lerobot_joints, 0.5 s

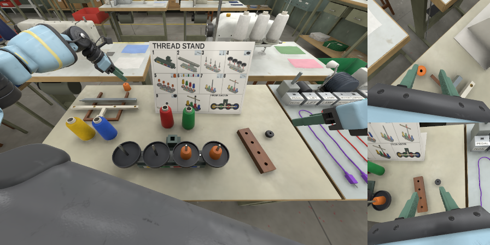R joints 110 64 -62 123 -98 80 26, 511 -246 953, 42 27 -86, 54 -84 0, 52. L joints 123 56 -97 52 -64 66 -49, 669 496 856, 36 -31 -88, -64 -77 1, 52. Torso joints 328. Base. Head 17 53. Camera 210 22 1220, 57 17 -80, 29 -96 0
{"right_j1.pos": 110.1, "right_j2.pos": 63.6, "right_j3.pos": -61.6, "right_j4.pos": 123.5, "right_j5.pos": -98.2, "right_j6.pos": 80.3, "right_j7.pos": 26.1, "right_grip.pos": 48, "left_j1.pos": 123.3, "left_j2.pos": 55.6, "left_j3.pos": -97.0, "left_j4.pos": 51.8, "left_j5.pos": -63.9, "left_j6.pos": 65.8, "left_j7.pos": -49.2, "left_grip.pos": 47, "t1.pos": 328.5, "forward.pos": 0.0, "left.pos": 0.0, "turn_left.pos": 0.0, "pan.pos": 16.9, "tilt.pos": 53.1}

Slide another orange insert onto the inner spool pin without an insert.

{"right_j1.pos": 110.0, "right_j2.pos": 63.5, "right_j3.pos": -61.6, "right_j4.pos": 123.5, "right_j5.pos": -98.2, "right_j6.pos": 80.4, "right_j7.pos": 26.1, "right_grip.pos": 48, "left_j1.pos": 120.9, "left_j2.pos": 56.7, "left_j3.pos": -98.7, "left_j4.pos": 54.4, "left_j5.pos": -67.2, "left_j6.pos": 56.3, "left_j7.pos": -36.7, "left_grip.pos": 47, "t1.pos": 328.6, "forward.pos": 0.0, "left.pos": -0.1, "turn_left.pos": 0.0, "pan.pos": 16.9, "tilt.pos": 53.1}
